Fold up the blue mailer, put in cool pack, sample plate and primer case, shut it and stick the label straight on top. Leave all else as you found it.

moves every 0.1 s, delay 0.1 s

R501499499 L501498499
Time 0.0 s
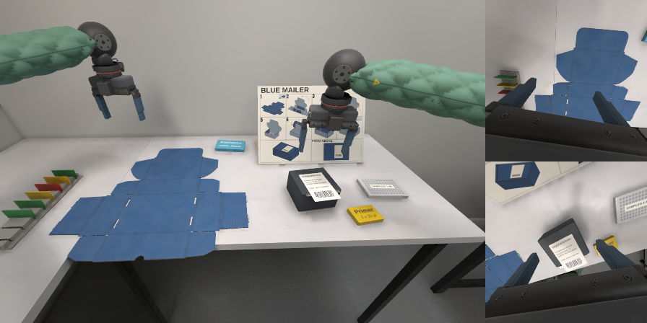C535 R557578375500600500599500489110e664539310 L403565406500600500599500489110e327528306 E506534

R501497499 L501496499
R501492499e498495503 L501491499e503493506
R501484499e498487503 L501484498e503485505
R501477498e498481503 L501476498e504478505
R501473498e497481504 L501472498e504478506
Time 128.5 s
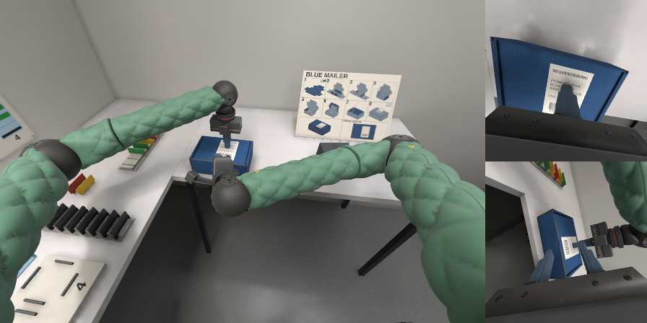C543 R478611367472539588506409542050e611593358 L484626408500600499599500484000e379585341 E493542

L496501476
L498506485
L499507495
hold
L500499499
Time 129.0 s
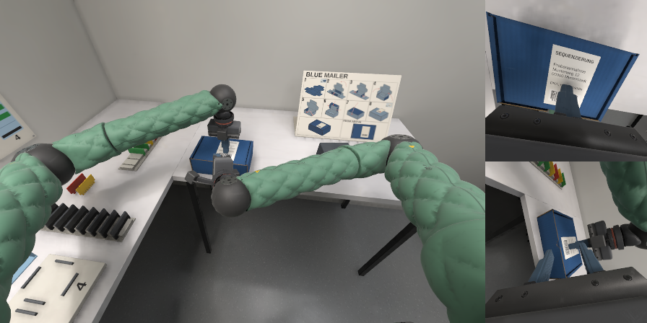C543 R478611367472538588506409542050e611593358 L483627401500600500599500484000e375587338 E493542

L499494498
L498492491
L496494479e491500495
L496501476e490503493
L498506486
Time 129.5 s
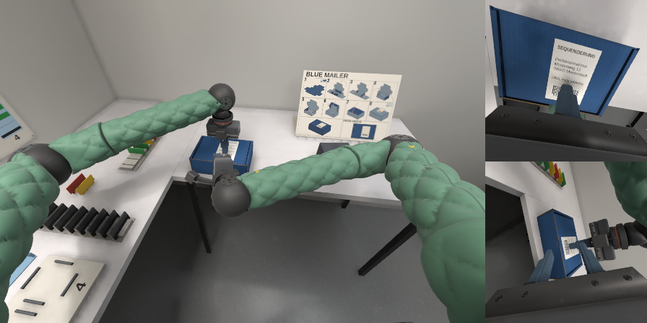C543 R478611367472539588507409542050e611593358 L482625397500600499599500484000e373586337 E493542

L499507496
hold
L500502500
hold
hold
L496484501500500500540
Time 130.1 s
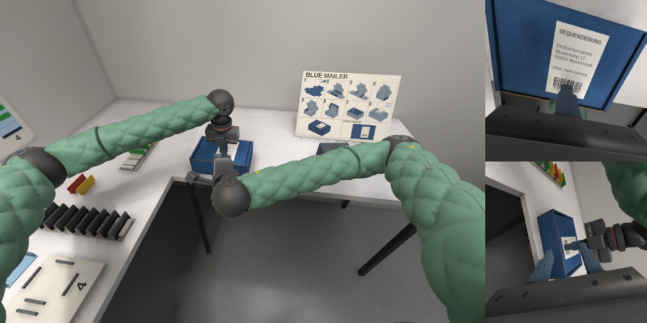C543 R478611367472538588506409542050e611593358 L482627394500600499599500484000e371588336 E493542

L492467503500500500540
L483458507501500500540
L474463508500500500536
L466470511
L463475512e480482491
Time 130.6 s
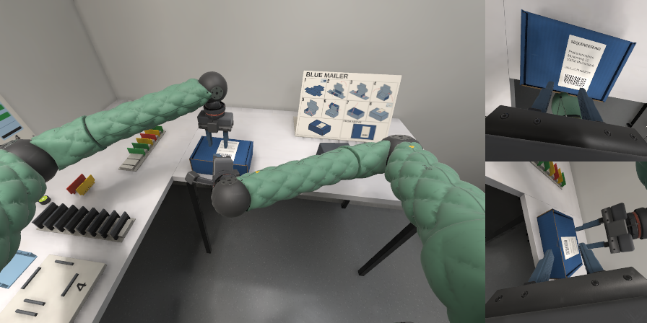C543 R478611367472538588507409542050e611593358 L474612397500600500599500484051e366579334 E493542

L462477514e479469492
L464478513e481470492
L476484508e488483494
hold
hold
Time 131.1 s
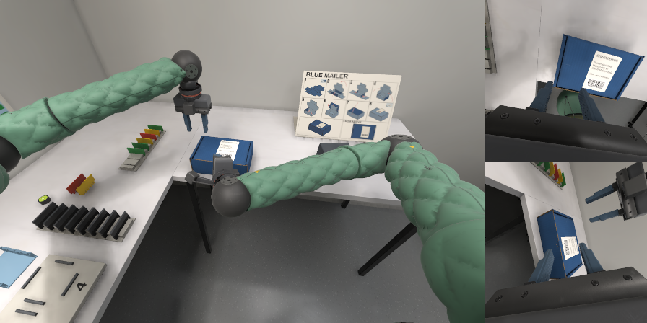C543 R478611367473538588506409542050e612593358 L458603403500600500599500484051e357568330 E493542

hold
hold
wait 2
L501499498
hold
hold
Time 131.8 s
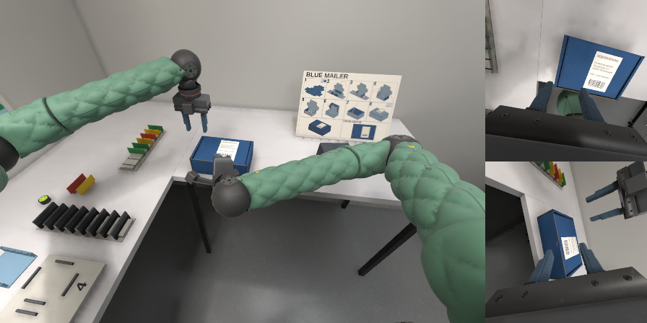C543 R478611367473539588506409542050e611593358 L458603403500600499599500484051e357568330 E493542

hold
hold
hold
hold
hold
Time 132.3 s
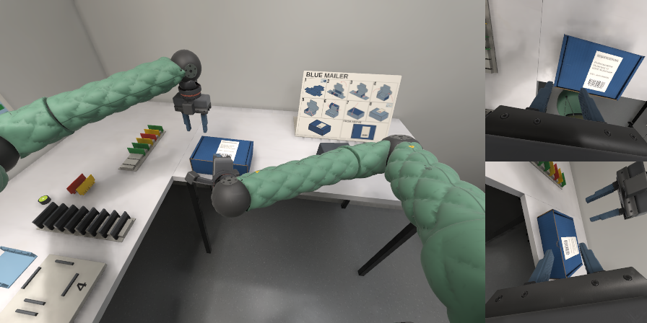C543 R478611367473539588506409542050e611593358 L458603403500600499599500484051e357568330 E493542

hold
hold
hold
hold
hold
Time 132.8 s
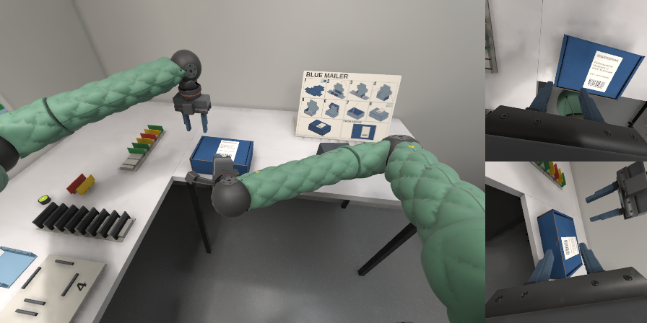C543 R478611367473539588506409542050e611593358 L458603403500600499599500484051e357568330 E493542

done
